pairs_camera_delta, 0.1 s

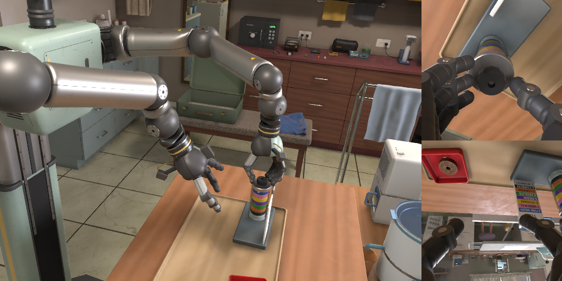R 12 137 932, 52 77 37, 1 -44 90, 62, tips 0 -41 145, 23 103 129, 0 39 147, -23 102 129. L 154 112 1133, -6 90 44, -97 6 -25, 39, tips 0 29 145, 23 -27 147, 0 -28 147, -23 -27 146. Base. Camera 760, 6 -90 -44

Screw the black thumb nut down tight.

R: position x=+0 y=+0 z=+0 grip=+1 thumb thumb_x=+0 thumb_y=+0 thumb_z=+0 index index_x=+0 index_y=+0 index_z=+0 middle middle_x=+0 middle_y=+0 middle_z=+0 ring ring_x=+0 ring_y=+0 ring_z=+0 | L: position x=+0 y=+0 z=+1 rotation rx=-0.1 ry=+0.2 rz=+0.1 grip=-6 thumb thumb_x=+0 thumb_y=-4 thumb_z=+0 index index_x=+0 index_y=+4 index_z=+0 middle middle_x=+0 middle_y=+4 middle_z=+0 ring ring_x=+0 ring_y=+3 ring_z=+1 | base forward=+0 left=+0 turn_left=+0.0
